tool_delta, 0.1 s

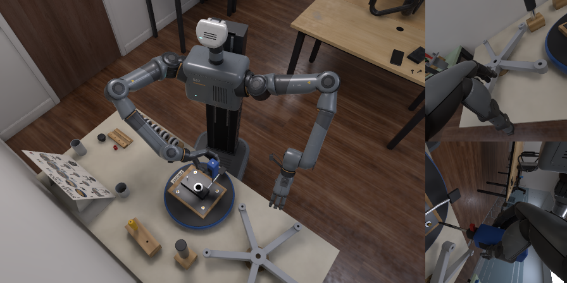R -17 1234 635, 65 54 -53, 62 2 78, 35, tips 15 20 123, 26 71 125, 6 72 125, -15 72 121. L 290 1315 536, 0 100 1, 33 -1 94, 96, tips 17 13 122, 29 -106 123, 6 -107 125, -18 -107 121. Base. Camera 1516, -1 84 54, 100 1 0

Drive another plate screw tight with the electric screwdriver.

R496498529500499500485t507551475i498470489m500484494r501493498 L501500500 B500500500
